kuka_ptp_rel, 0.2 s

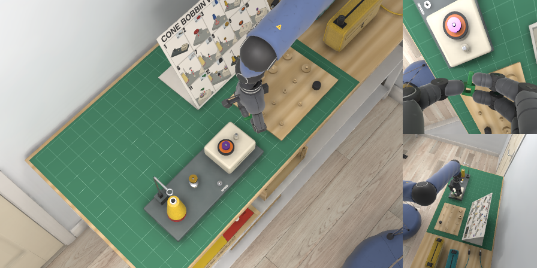R joints 114 33 -123 106 -67 16 -147, 744 -187 989, -5 0 -100, 60 -80 -3, 12, tips 0 -20 159, 15 13 160, -15 15 160. Torso joints 717. Base. Camera 603 506 2366, 18 -39 -90, -95 -30 -6

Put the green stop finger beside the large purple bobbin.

PTP_REL {A1 -0.20, A2 -3.90, A3 -1.63, A4 -3.38, A5 2.31, A6 1.36, A7 -15.03}
GRIP(0.0)
SET_torso({t1 1.1})
